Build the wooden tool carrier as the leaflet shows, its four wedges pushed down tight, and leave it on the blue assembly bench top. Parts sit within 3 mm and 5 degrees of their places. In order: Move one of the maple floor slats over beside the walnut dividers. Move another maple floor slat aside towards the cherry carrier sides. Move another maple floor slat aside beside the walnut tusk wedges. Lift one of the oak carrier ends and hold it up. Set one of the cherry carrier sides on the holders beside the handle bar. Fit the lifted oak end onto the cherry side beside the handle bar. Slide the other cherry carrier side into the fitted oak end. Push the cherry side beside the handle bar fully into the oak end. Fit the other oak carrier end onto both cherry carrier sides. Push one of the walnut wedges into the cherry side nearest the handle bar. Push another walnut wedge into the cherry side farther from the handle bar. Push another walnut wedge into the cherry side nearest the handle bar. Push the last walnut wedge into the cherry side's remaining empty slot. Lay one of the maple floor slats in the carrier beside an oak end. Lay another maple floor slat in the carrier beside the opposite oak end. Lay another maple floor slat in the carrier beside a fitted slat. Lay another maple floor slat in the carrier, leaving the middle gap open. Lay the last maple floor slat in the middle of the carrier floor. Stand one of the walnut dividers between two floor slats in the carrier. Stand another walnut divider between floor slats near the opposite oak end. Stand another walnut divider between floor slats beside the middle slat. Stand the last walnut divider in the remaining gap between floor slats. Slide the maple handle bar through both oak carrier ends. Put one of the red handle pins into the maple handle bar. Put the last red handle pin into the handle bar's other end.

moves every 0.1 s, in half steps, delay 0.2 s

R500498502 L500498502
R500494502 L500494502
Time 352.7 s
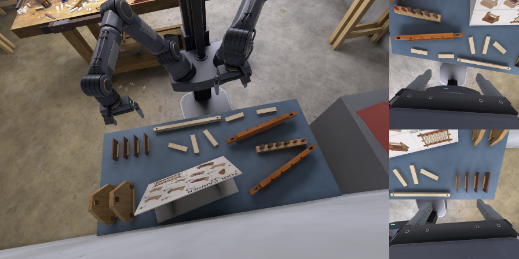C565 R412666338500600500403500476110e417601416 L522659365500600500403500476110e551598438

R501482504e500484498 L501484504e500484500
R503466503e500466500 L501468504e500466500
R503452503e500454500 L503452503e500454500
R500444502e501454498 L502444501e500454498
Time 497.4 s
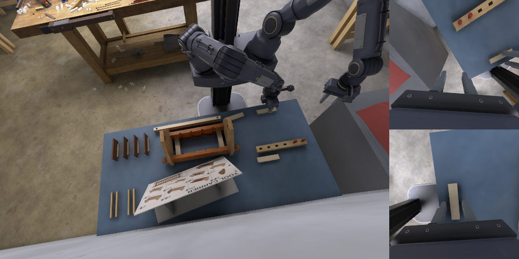C565 R581728381517599502514500401038e517617361 L635694363500600500410500545038e626582419

hold
R499502502
R500510502
R502524501
R504536501
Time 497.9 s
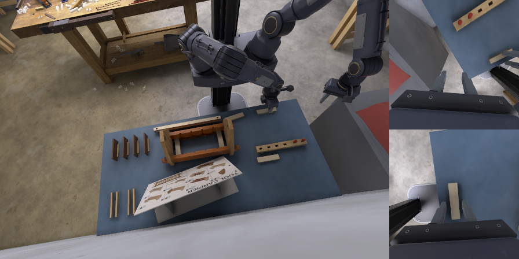C565 R581729381517599502514500401038e518617361 L635694363500600500410500545038e626582419

R504540501
R503532503
R503522503
R500510502
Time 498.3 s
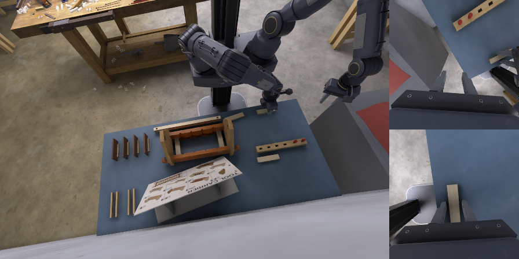C565 R582736381517599502514500401038e521621361 L635694363500600500410500545038e626582419

R498502500
hold
hold
R499498502500500500462
hold
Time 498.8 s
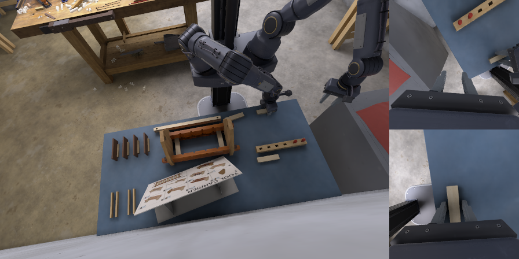C565 R583738381517599502514500401038e523623361 L635694363500600500410500545038e626582419

hold
hold
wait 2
R496496501
R496478501
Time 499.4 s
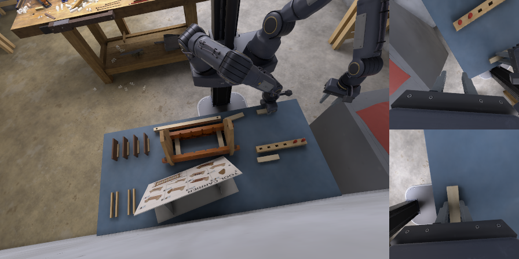C565 R583738381517599502514500401025e523623361 L635694363500600500410500545038e626582419

R498454500
R499420502
R498394500e453444501
R496374499500502500500e441436504
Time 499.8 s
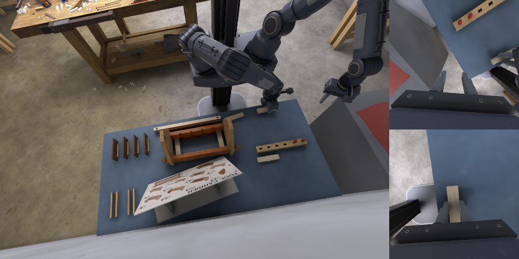C565 R582732381517599502514500401025e521620362 L635694363500600500410500545038e626582419

R486374495502506500500
R468380485502516500500
R443392471504528499500
R417420457506542501500
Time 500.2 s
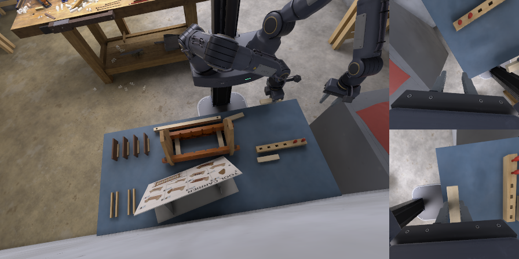C565 R580704380518598502509500400025e506603364 L635694363500600500410500545038e626582419

R398440445506552501500e387452518
R389458441506558501500
R387462441506560499500
R386464440506560499500
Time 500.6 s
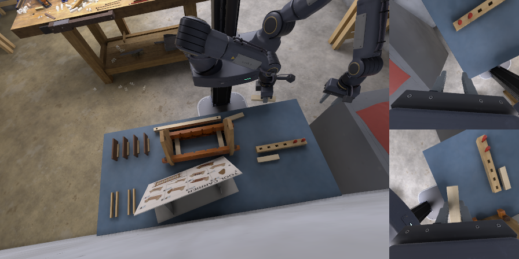C565 R561690369518598500475504403025e483592369 L635694363500600500410500545038e626582419

R389468441506560499500
R388472439507560496500
R386476438505562497500
R383484434505562495500e433484554
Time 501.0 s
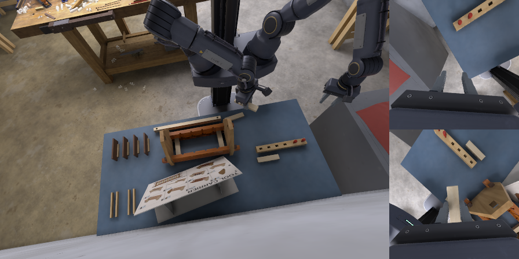C565 R538684357519598496437509423025e464584380 L635694363500600500410500545038e626582419

R387490435503560495500e445492544
R388498431503558495500
R391510432503556495500
R403542440501550496500
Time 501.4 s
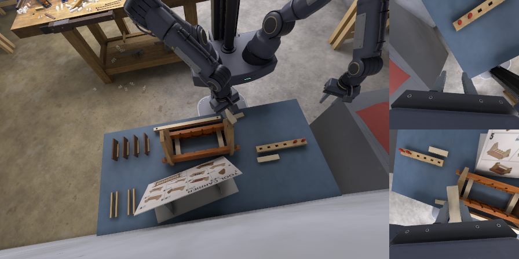C565 R517682345520598491413514453025e453582389 L634694363500600500410500545038e626582419

R425576455499538496500
R454606472500524498500
R481616488500510500500
R498610499
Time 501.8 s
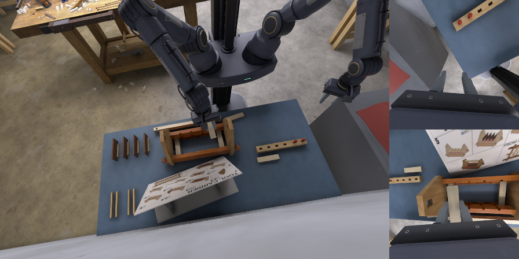C565 R498696333520597486403517485025e448587386 L634694363500600500410500545038e626582419

R501594504
R501566504
R500540502e508524473
R500518502
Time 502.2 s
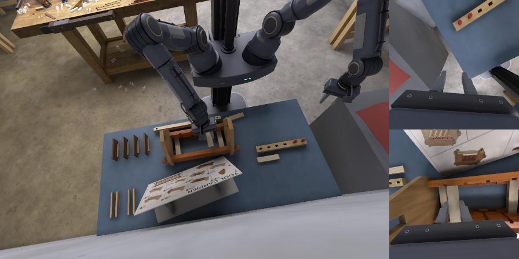C565 R497714333519597486403517486025e451594375 L634694363500600500410500545038e626582419

hold
hold
hold
hold
R500498502
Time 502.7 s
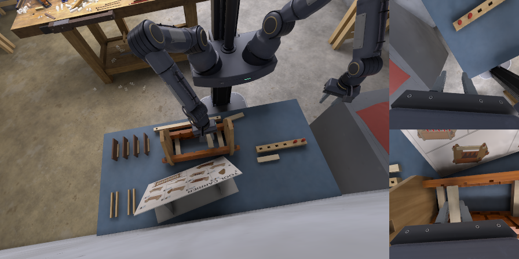C565 R497718333519597486403517485025e452597372 L634694363500600500410500545038e626582419

hold
hold
R500498502
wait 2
R500510502
R500524502
R500542502
R499554502
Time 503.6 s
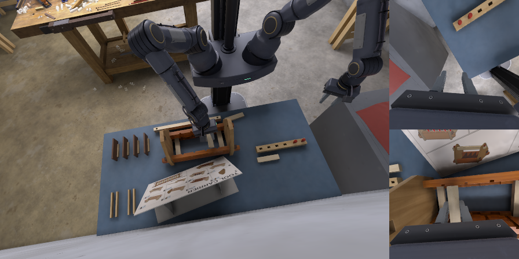C565 R498718333519597486403517485025e453597371 L634694363500600500410500545038e626582419

R499556502
R499552502
R500536502
R499520502
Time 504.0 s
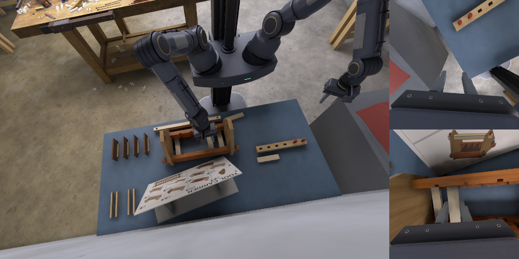C565 R498730333519597486403517485025e458605363 L634694363500600500410500545038e626582419

R496508501
R494502501
R496504501499500511500
R499508502497500521500
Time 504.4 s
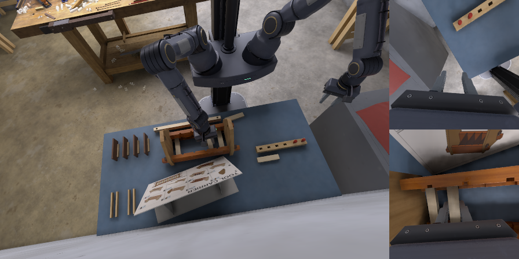C565 R497734333519597486403517485025e460606362 L635694363500600500410500545038e626582419

R500508502496500526500
R500504502495500522500
R500502502497500513500
hold
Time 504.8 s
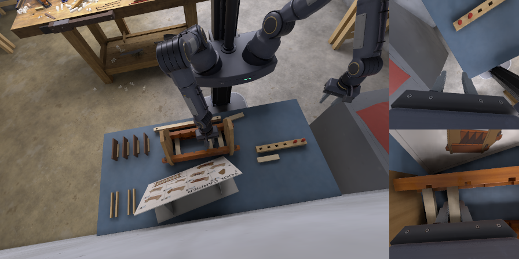C565 R497736333506599484401503485025e481603360 L635694363500600500410500545038e626582419

hold
R498500500500500498513
hold
hold
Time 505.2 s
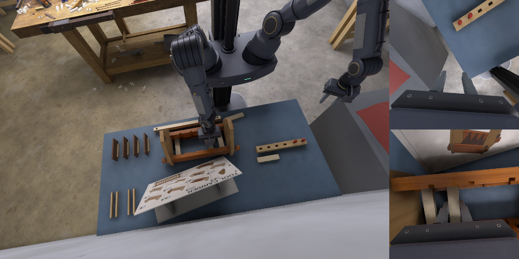C565 R497736333502599483401500485025e484603360 L635694363500600500410500545038e626582419

hold
R500496502
R499478506
R499454511e465468523
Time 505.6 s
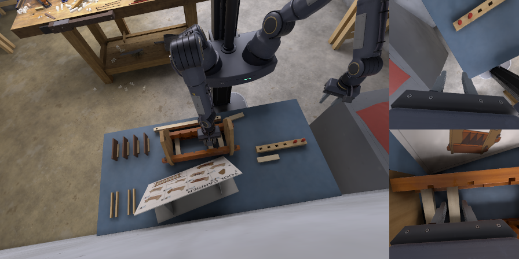C565 R497736333503599483401500485038e484603360 L635694363500600500410500545038e626582419

R497428519500498500500e444450539
R499414529500492500500e433442554 Le506504501
R502410549502476501500e431440564
R509414568504462501500
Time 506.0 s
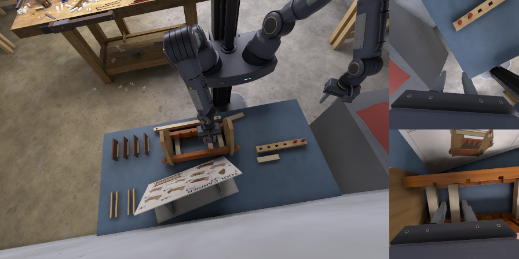C565 R497725335503599483401500484038e475593368 L635694363500600500410500545038e626582420

R515434585507446502500
R521456594507436502500
R532472595507432502500
R545482590505430505500
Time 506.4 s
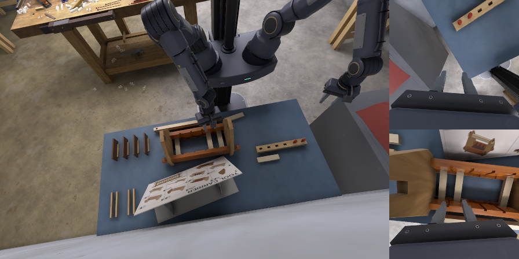C565 R499711347505599486408500461038e465585379 L634694363500600500410500545038e626582420

R567494578505430505500
R586508565505430505500
R594526549505432505500
R591540533503432505500
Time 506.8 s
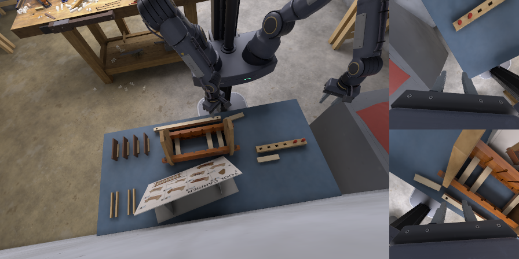C565 R508707365507600493438499422038e466582383 L634694363500600500410500545038e626582420

R578554524501432506500e582558432
R562560518501434506500
R548564513499434506500
R537558507499440504500
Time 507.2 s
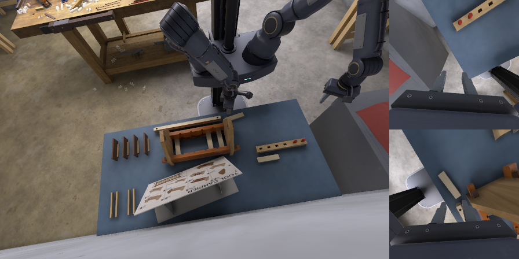C565 R529716373504600500489500401038e486594367 L635694363500600500410500545038e626582420

R524546504499456502500
R515530501499472502500
R506514501
R500502502500496500500
